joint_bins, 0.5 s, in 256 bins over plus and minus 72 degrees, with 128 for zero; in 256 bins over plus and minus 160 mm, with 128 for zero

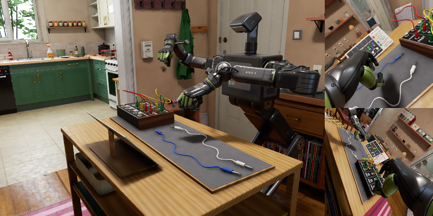R joints 100 89 -64 120 115 -65 -8, 382 -286 268, 26 19 -95, 68 67 32, 13, tips 17 27 106, 17 67 107, 6 44 75, -10 40 66, -21 39 60. L joints 93 53 -86 111 60 -56 55, 546 145 132, 19 -18 -97, -94 25 -23, 13, tips 17 -27 106, 17 -67 108, 6 -43 75, -10 -40 66, -22 -39 59. Torso joints 335. Base. Camera 1173 1028 450, -48 -84 -27, -86 50 -3

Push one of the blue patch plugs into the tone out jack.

117 129 120 111 128 134 138 35 128 128 128 128 128 128 128 128 128 128 128 128 128 128 128 113 101 130 95 131 139 141 34 128 128 128 128 128 128 128 128 128 128 128 128 128 128 128 128 128 128 128
